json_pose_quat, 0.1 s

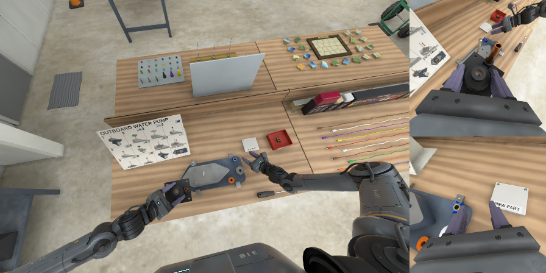R 375 -314 68, 69 33 -64, 43 -90 1, 51. L 249 106 272, 37 -67 -64, -88 -48 0, 59. Base. Head -12 69. Camera 215 -11 967, 35 -7 -93, -20 -98 0
{"right": {"position": [0.375, -0.314, 0.068], "rotation": [0.092, -0.884, -0.203, -0.412], "gripper": 0.051}, "left": {"position": [0.249, 0.106, 0.272], "rotation": [0.213, 0.780, -0.462, 0.364], "gripper": 0.059}, "base": [0.000, 0.000, 0.000], "head": [-0.202, 1.200]}

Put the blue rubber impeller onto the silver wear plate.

{"right": {"position": [0.363, -0.271, 0.066], "rotation": [0.110, -0.874, -0.241, -0.408]}, "left": {"position": [0.249, 0.106, 0.273], "rotation": [0.213, 0.781, -0.461, 0.364], "gripper": 0.049}}
